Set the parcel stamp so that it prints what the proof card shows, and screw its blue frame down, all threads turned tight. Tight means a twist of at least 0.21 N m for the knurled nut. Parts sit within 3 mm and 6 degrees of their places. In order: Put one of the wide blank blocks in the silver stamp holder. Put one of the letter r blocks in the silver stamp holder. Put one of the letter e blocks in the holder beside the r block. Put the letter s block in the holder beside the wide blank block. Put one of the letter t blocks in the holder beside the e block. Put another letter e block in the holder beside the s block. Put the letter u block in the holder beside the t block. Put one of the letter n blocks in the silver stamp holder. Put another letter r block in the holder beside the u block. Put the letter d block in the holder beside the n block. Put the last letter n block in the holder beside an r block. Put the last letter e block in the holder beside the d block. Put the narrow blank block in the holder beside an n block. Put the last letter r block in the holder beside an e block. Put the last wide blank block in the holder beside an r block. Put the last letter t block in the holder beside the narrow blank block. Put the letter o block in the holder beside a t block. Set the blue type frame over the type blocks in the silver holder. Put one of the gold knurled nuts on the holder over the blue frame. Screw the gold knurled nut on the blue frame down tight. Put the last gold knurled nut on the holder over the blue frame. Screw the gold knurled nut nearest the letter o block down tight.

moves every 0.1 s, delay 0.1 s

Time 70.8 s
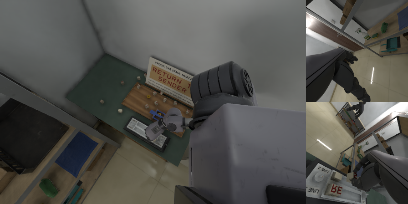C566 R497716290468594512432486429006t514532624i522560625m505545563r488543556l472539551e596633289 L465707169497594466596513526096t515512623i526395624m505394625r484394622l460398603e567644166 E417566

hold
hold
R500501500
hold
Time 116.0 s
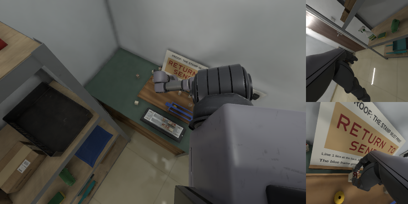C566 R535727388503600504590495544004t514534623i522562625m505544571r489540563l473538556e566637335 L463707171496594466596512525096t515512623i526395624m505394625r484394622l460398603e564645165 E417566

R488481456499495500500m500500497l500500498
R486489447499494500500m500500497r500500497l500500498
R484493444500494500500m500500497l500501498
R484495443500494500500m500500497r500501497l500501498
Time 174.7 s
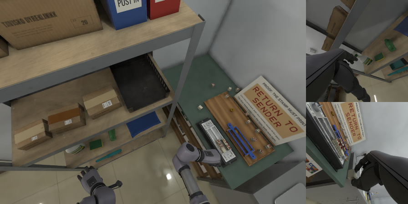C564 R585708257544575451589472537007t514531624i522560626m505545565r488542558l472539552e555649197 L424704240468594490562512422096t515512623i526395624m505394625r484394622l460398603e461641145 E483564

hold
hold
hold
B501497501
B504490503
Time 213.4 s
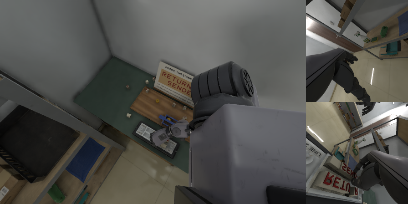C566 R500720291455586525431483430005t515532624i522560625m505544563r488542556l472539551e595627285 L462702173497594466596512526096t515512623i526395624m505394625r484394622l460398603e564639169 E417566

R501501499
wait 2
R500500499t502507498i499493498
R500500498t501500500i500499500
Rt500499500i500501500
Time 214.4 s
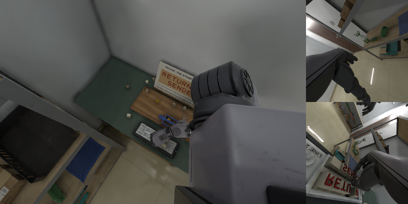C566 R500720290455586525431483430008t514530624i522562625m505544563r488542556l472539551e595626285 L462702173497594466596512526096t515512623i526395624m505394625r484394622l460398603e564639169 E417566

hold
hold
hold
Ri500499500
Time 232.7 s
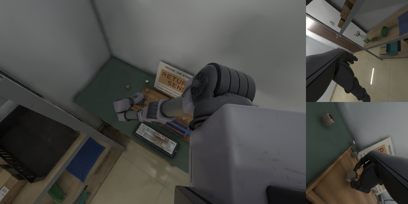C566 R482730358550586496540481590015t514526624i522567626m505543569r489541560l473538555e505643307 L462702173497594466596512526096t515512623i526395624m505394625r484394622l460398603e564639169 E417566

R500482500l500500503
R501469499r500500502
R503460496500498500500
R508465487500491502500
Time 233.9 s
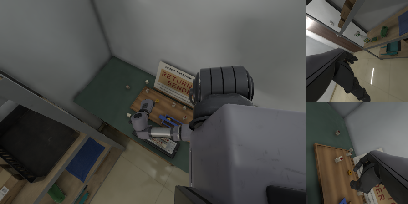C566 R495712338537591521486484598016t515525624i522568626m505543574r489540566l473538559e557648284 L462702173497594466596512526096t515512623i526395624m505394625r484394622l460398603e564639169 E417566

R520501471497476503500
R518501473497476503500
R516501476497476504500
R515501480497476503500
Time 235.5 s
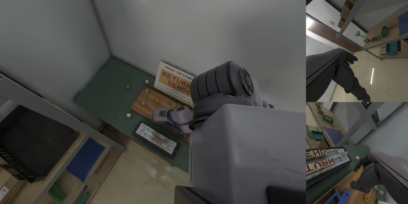C566 R507712321492598518401491507016t515525624i522568626m505543574r489540566l473538559e600622296 L462702173497594466596512526096t515512623i526395624m505394625r484394622l460398603e564639169 E417566

R489500517497482499500
R486500522497478498500
R484501527497477497500
R481500530496476497500
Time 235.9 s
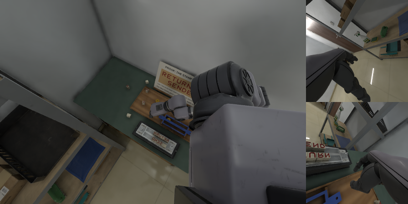C566 R501712330489599510404492475016t515525624i522568626m505543574r489540566l473538559e593619325 L462702173497594466596512526096t515512623i526395624m505394625r484394622l460398603e564639169 E417566

R481500531496476497500
R480500532497476497500
R480500532497476496500
R480500531497476496500
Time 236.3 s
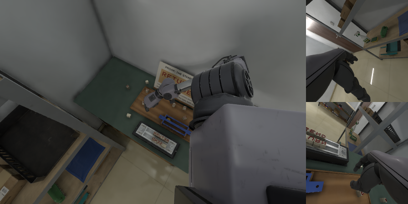C566 R494712341490599503416494446016t515525624i522568626m505543574r489540566l473538559e580614347 L462702173497594466596512526096t515512623i526395624m505394625r484394622l460398603e564639169 E417566

R480499530497476496500
R479499530497477496500
R481501527498479496500
R486505520499484497500
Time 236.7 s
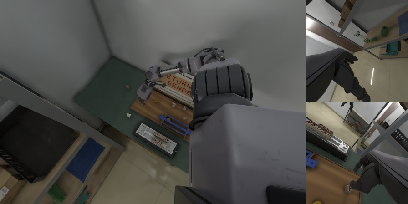C566 R485712355496600497440495421016t515525624i522568626m505543574r489540566l473538559e561617355 L462702173497594466596513526096t515512623i526395624m505394625r484394622l460398603e564639169 E417566

R493513512500489498500
R498524505
R500527501
R500521499
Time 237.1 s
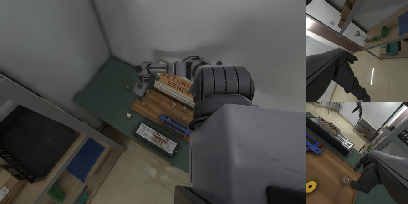C566 R481719361499600495454495411016t515525624i522568626m505543574r489540566l473538559e545628348 L462702173497594466596513526096t515512623i526395624m505394625r484394622l460398603e564639169 E417566

R500512500
hold
hold
R500500500
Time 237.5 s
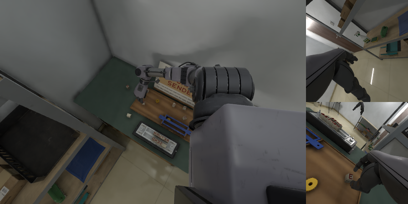C566 R481723360499600496454496412016t515525624i522568626m505543574r489540566l473538559e543630347 L462702173497594466596512526096t515512623i526395624m505394625r484394622l460398603e564639169 E417566

hold
hold
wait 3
R500507497499500500500
R499514495t500501500i500498500
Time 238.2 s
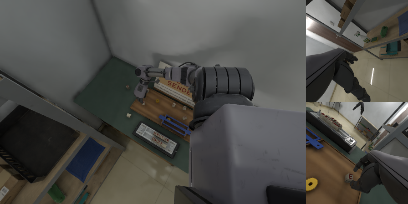C566 R481724360499600496454496412016t515525624i522568626m505543574r489540566l473538559e543630347 L462702173497594466596512526096t515512623i526395624m505394625r484394622l460398603e564639169 E417566

R498516495t500504500i500495500
R499513498
R500508500t500504500i500495500
Rt500504500i500495500
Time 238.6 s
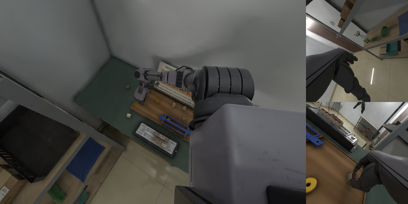C566 R481730359499600495454495412010t515528624i522563626m505543574r489540566l473538559e538633343 L462702173497594466596513526096t515512623i526395624m505394625r484394622l460398603e564639169 E417566

Ri500495500
Rt500501500i500498500
Rt501504499i500495498
Rt501510497i499490496m500500497r500500497l500500498
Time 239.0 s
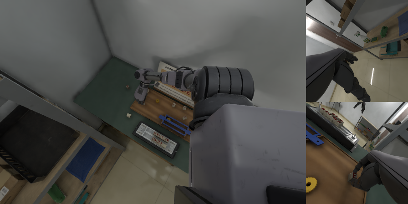C566 R481730359499600495454495412008t515530624i522561626m505543574r489540566l473538559e537633343 L462702173497594466596512526096t515512623i526395624m505394625r484394622l460398603e564639169 E417566

R500498500t502514495i499486494
R500491500i499487495m500500497r500500497l500500497
R501482499500501500500t502514496i499486495m500500497r500500497
R503472492500502500500i499487495m500500497l500500498
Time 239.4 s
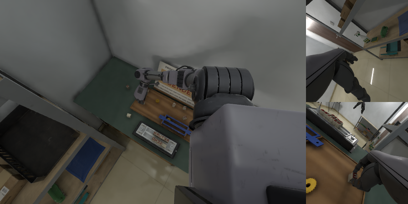C566 R481726359499600495453495412005t514531623i522559625m505543570r489540562l473538556e542632345 L462702173497594466596512526096t515512623i526395624m505394625r484394622l460398603e564639169 E417566

R505466480500503500500m500500497r500500497l500500498
R508472462499505500500
R511483448499508500500m500500497r500501497l500501498
R513490439499509500500
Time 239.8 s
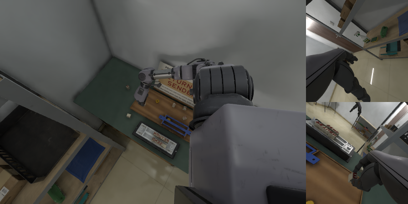C566 R483715347499600496448496415005t514531624i522559625m505543567r489540559l473538554e555625349 L462702173497594466596512526096t515512623i526395624m505394625r484394622l460398603e564639168 E417566

R513492437499509500500t503513496m500500497r500501498l500501498
R512493437500509501500
R512494439500509501500m500501498r500501498l500501498
R513494440500509500500
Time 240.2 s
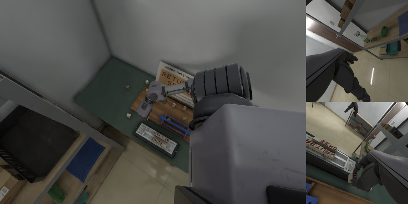C566 R490712317498600496436496424005t514531624i522559625m505544564r488542557l473539552e576629332 L462702173497594466596512526096t515512623i526395624m505394625r484394622l460398603e564639169 E417566

R513494441500509500500
R511496450500508500500
R508499461500506500500
R504504477500503500500
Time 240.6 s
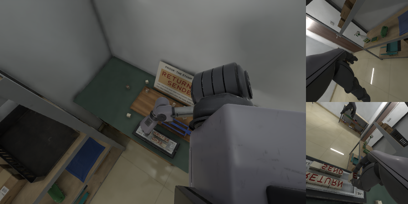C566 R494710298498600496428496431006t514531624i522559625m505544563r488542556l472540551e585633309 L462702173497594466596512526096t515512623i526395624m505394625r484394622l460398603e564639169 E417566

R502508490
R500506499500500500500
R500503500
Rt504513496m500501499r500501500l500501499
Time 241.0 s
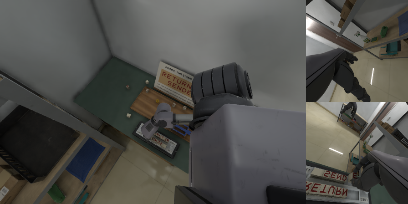C566 R495712293498600496426496433006t514531624i522559625m505544563r488542556l472540551e585635298 L462702173497594466596512526096t515512623i526395624m505394625r484394622l460398603e564639169 E417566

hold
hold
hold
R500501501499503500500
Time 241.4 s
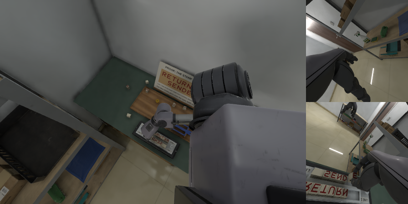C566 R495712293498600496426496433006t515531624i522559625m505545562r488543556l472541550e585635298 L462702173497594466596512526096t515512623i526395624m505394625r484394622l460398603e564639169 E417566

R500503502499505500500
R500508502
R500512500
R500513499
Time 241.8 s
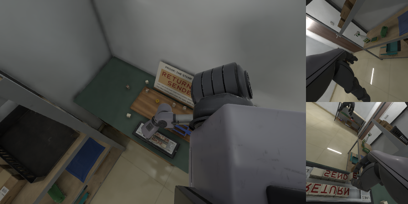C566 R495715294498600495423495436006t515531624i522559625m505545562r488543556l472541550e585635298 L462702173497594466596512526096t515512623i526395624m505394625r484394622l460398603e564639169 E417566

R500511499
R500509500
R500508500
R501506499
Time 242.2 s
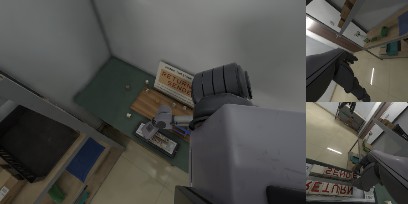C566 R495719293498600495423495436006t515531624i522559625m505545562r488543556l472541550e583636297 L462702173497594466596512526096t515512623i526395624m505394625r484394622l460398603e564639169 E417566

R501505499
hold
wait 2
R500500499t502510497i499490496
R499499498t501504499i500497499
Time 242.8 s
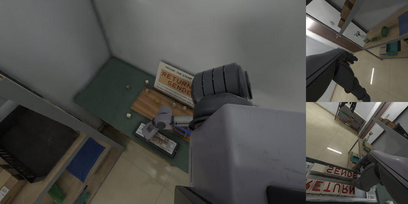C566 R495721293498600495423495436006t515531624i522559625m505545562r488543556l472541550e583637297 L462702173497594466596512526096t515512623i526395624m505394625r484394622l460398603e564639169 E417566

Rt500499500i500501500
hold
Ri500501500
Rt501500500i500501500
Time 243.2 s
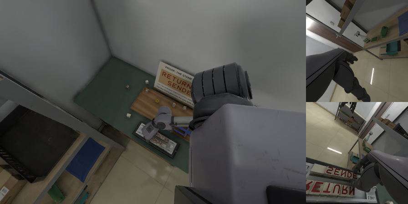C566 R495721293498600495423495436009t514529624i522560625m505545562r488543556l472541550e583637296 L462702173497594466596512526096t515512623i526395624m505394625r484394622l460398603e564639169 E417566

Rt501499500i500502500
hold
Rt501499500
hold
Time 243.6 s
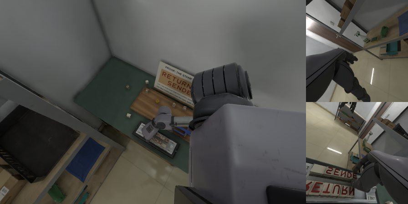C566 R495721293498600495423495436011t515528624i522562625m505545562r488543556l472541550e583637296 L462702173497594466596512526096t515512623i526395624m505394625r484394622l460398603e564639169 E417566

hold
R500498500
R500490500
R501481501t499499500i500502500m500500501
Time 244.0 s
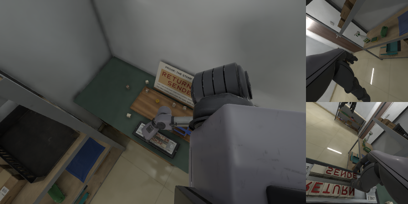C566 R495720293498600495423495436012t515528624i522562625m505545562r488543556l472541550e583637296 L462702173497594466596512526096t515512623i526395624m505394625r484394622l460398603e564639169 E417566

R501477501t499497500i500505500m500499504r500498504l500498503
R501479501t500498500m500499506r500497506l500499504
R500487500t500498500m500500506r500498507l500499504
R500495500i500502500m500500506r500499506l500499505
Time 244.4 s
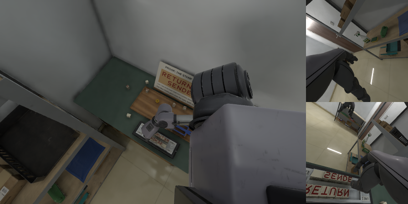C566 R495712293498600496423495436015t515526624i522566625m505544566r488541559l473539553e586634298 L462702173497594466596512526096t515512623i526395624m505394625r484394622l460398603e564639169 E417566

Rm500499505r500500504l500499504
Rm500499504r500500503l500499504
Rm500499503 B501499499
Rl500499502 B508497494
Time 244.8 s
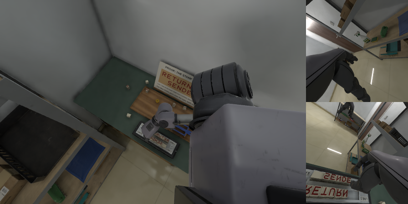C566 R496710293498600495423495436016t515525624i522568625m505544573r489540565l473538558e587634298 L462702173497594466596512526096t515512623i526395624m505394625r484394622l460398603e564639169 E417566

B521493483
B536488471
B547484462
B552481458
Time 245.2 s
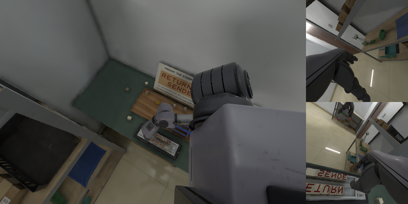C566 R497714295498600495422495437016t515525624i522568625m505543574r489540566l473537560e588637298 L461705176496594466596512524096t515512623i526395624m505394625r484394622l460398603e562643170 E417566

B552481457
B546483462
B536487470
B523492480
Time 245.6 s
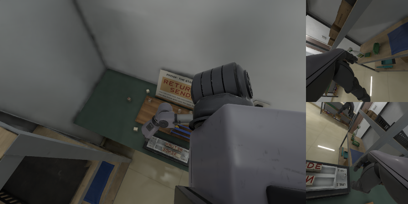C565 R492710291497600495423495437016t515525624i522568625m505543574r489540566l473537560e584634295 L457702172496594466596513524096t515512623i526395624m505394625r484394622l460398603e560639166 E417566

B509497492
hold
hold
hold
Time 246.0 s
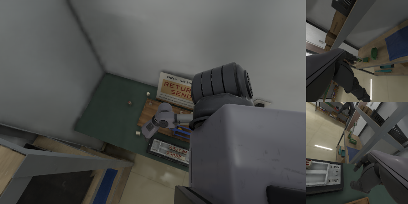C566 R497713288498600495424495436016t515525624i522568625m505543574r489540566l473537560e588636294 L464704168497594466596512526096t515512623i526395624m505394625r484394622l460398603e565642164 E417566

hold
hold
R500499500
R500492502500502500500
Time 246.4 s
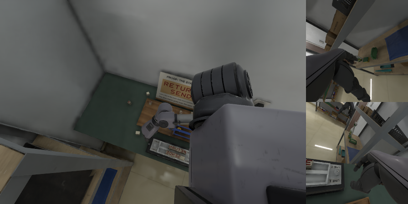C566 R496713289498600495424495436016t515525624i522568625m505543574r489540566l473537560e588636294 L463704169497594466596512526096t515512623i526395624m505394625r484394622l460398603e565642164 E417566

R500486504500505500500
R500488511500514500500
R499494518500523500500
R498499523500529500500
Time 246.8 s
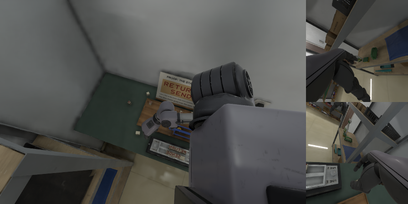C566 R496708293497600496412495452016t515525624i522568625m505543574r489540566l473537560e592633295 L463704169497594466596512526096t515512623i526395624m505394625r484394622l460398603e565642164 E417566

R498502525500533500500
R498504527501535500500
R498504527501535500500
R497503527501536500500
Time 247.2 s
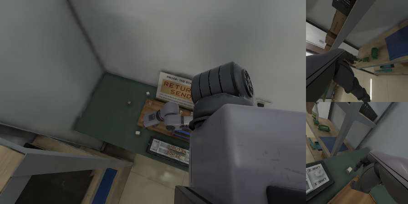C566 R495709303496600497400496494016t515525624i522568625m505543574r489540566l473537560e594631291 L463704169497594466596512526096t515512623i526395624m505394625r484394622l460398603e565642164 E417566

R497503527501536500500
R497504526501535500500
R497504527502535500500
R497504527502535500500
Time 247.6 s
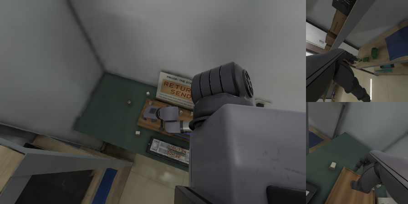C566 R494710315496600499410496544016t515525624i522568625m505543574r489540566l473537560e592633286 L463704169497594466596512526096t515512623i526395624m505394625r484394622l460398603e565642164 E417566

R497504527501536500500
R497504528501536500500
R498503528501536500500
R497503528501536500500
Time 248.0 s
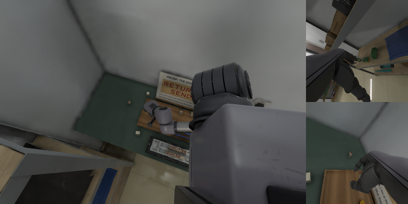C566 R493712327496600502445496583016t515525624i522568625m505543574r489540566l473537560e585638286 L463704169497594466596512526096t515512623i526395624m505394625r484394622l460398603e565642164 E417566

R497503527501535499500
R497503527501535499500
R497504528500535499500
R497504528500536499500
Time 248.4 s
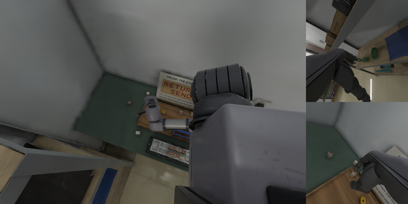C566 R492713339497600504494496600016t515525624i522568625m505543574r489540566l473537560e573645290 L463704169497594466596513526096t515512623i526395624m505394625r484394622l460398603e565642164 E417566

R497503528500536499500
R497503527500535499500
R498503528500535499500
R497503529500536499500
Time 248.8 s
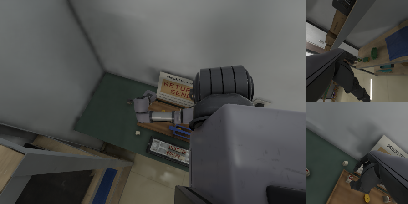C566 R491715352500600504551496586016t515525624i522568625m505543574r489540566l473537560e554650303 L463704169497594466596512526096t515512623i526395624m505394625r484394622l460398603e565642164 E417566

R497503528500535499500
R497503528500536499500
R497503528500536499500
R497506528500534499500
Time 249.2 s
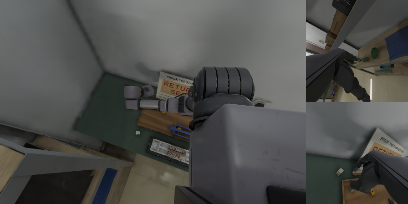C566 R490716362502600504584496554016t515525624i522568625m505543574r489540566l473537560e541649312 L463704169497594466596512526096t515512623i526395624m505394625r484394622l460398603e565642164 E417566

R498511525500531499500
R499520518499523500500
R499526511500515500500
R500523505
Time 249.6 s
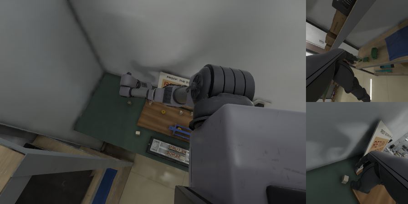C566 R489723372504600502599496517016t515525624i522568625m505543574r489540566l473537560e524645322 L463704169497594466596513526096t515512623i526395624m505394625r484394622l460398603e565642164 E417566

R500516500500501500500
R501508499
hold
R500500500500500500500
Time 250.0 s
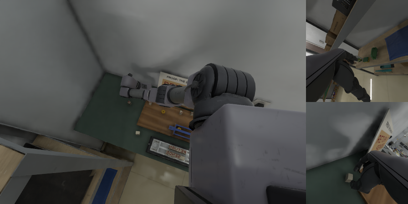C566 R489729372504600502599495513016t515525624i522568625m505543574r489540566l473537560e516643321 L463704169497594466596512526096t515512623i526395624m505394625r484394622l460398603e565642164 E417566

hold
hold
R504507502
R506515503500499500500t500501500i500499500
R505517502t500504500i499496500
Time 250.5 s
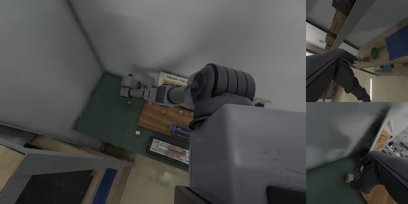C566 R490731373505600502599495513016t515525624i522568625m505543574r489540566l473537560e515643321 L463704169497594466596512526096t515512623i526395624m505394625r484394622l460398603e565642164 E417566

R501513501
R500507501i499496500
Rt500503500i499496500
Rt500503500i499496500
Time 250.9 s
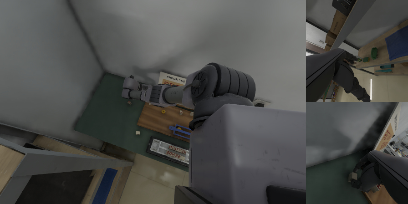C566 R491735373504600502599495514010t515529624i522564625m505543574r489540566l473537560e509641320 L463704169497594466596513526096t515512623i526395624m505394625r484394622l460398603e565642164 E417566

Rt500503500i499496500
Rt500503500i499495500
Rt501503499i500496498l500500499
R500499500t501509498i499491497m500500497r500500497l500500498
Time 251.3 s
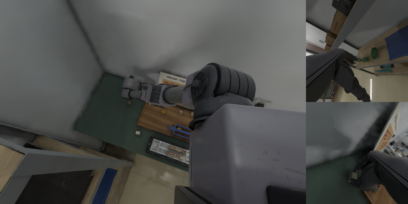C566 R491735373504600502599495514007t515530624i522561626m505543574r489540566l473537560e509641320 L463704169497594466596512526096t515512623i526395624m505394625r484394622l460398603e565642164 E417566

R500492500t502514496i499487495l500500497
R499482499500499500500i499488496m500500497r500500497
R495470495500493500500t502514496i499487495m500500497r500500497l500500497
R489461489500486500500m500500497
